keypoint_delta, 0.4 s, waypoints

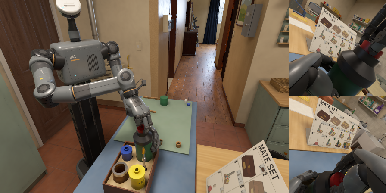R -23 431 553, 1 100 0, 50 0 -86, 31, tips 15 27 123, 26 71 124, 6 78 124, -14 43 57. L -24 548 554, -44 34 -83, -89 -1 46, 70, tips 15 -6 124, 28 -92 125, 6 -92 124, -14 -43 56. Base. Camera 663, -2 46 89, 100 4 0

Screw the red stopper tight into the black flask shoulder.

R499500497506500488491500513t507536485i499486496m500478493r500500500 L501502503515500491490500506t503460493i501521500m498521497r500500500 B500500500
